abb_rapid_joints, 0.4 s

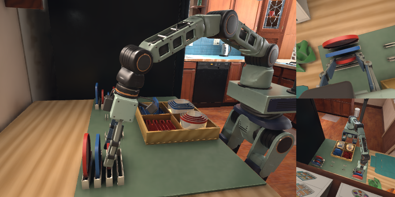R joints -25 67 1 46 -8 53 29, 723 287 74, 27 1 -96, 1 -100 0, 73. Torso joints 423. Base. Camera 718 786 408, -20 -93 -32, -98 19 4
MoveAbsJ [-24.5,66.8,0.6,45.8,-8.4,53.4,28.5], vmax, fine, tool0;
g_MoveTo 72.8;
Set_torso [422.6];
Set_base [0.0,0.0,0.0];

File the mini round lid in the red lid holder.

MoveAbsJ [-23.4,54.8,1.0,62.2,-8.9,49.1,28.6], vmax, fine, tool0;
g_MoveTo 65.4;
